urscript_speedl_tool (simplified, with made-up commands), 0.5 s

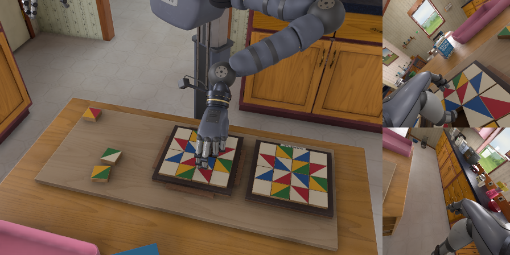R -463 491 1103, 0 100 0, -75 0 -66, 96, tips 15 -12 123, 21 106 124, 4 106 125, -13 107 122, -28 104 102. L 37 695 639, -1 98 -22, 26 22 94, 54, tips 15 -12 125, 24 -81 126, 6 -81 126, -10 -40 65, -21 -39 59. Base. Camera 754, 0 68 74, 100 0 0

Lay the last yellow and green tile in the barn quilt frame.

right: speedl(in_tool([0.000, 0.000, 0.000, 0.00, 0.00, 0.00]), a=5)
right: rq_move(0)
right: set_thumb([0.000, 0.000, 0.000])
right: set_index([0.000, 0.000, 0.000])
right: set_middle([0.000, 0.000, 0.000])
right: set_ring([0.000, 0.000, 0.000])
right: set_little([0.000, 0.000, 0.000])
left: speedl(in_tool([0.115, -0.050, -0.028, -0.13, 0.01, -0.11]), a=5)
left: rq_move(111)
left: set_thumb([0.000, 0.000, 0.000])
left: set_index([0.000, 0.000, 0.000])
left: set_middle([0.000, 0.000, 0.000])
left: set_ring([0.000, 0.000, 0.000])
left: set_little([0.000, 0.000, 0.000])
set_base([0.000, 0.000, 0.000])
